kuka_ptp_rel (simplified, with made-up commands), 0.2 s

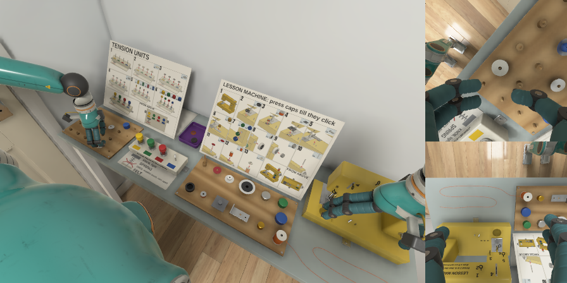R joints -54 104 91 105 -71 101 112, 355 -466 245, 0 0 -100, 0 100 0, 126, tips 0 -75 146, 12 74 147, -12 74 147. L joints 118 101 -113 126 -85 65 81, 370 355 50, -3 -2 -100, 80 59 -4, 36, tips 0 27 130, 12 -26 131, -12 -26 131. Torso joints 423. Base. Camera 78 -225 656, 61 25 -75, 44 -90 6

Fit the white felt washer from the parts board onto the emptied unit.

L: PTP_REL {A1 -3.16, A2 1.33, A3 -1.38, A4 0.26, A5 -3.68, A6 -3.49, A7 -0.60}
L: GRIP(35.6)
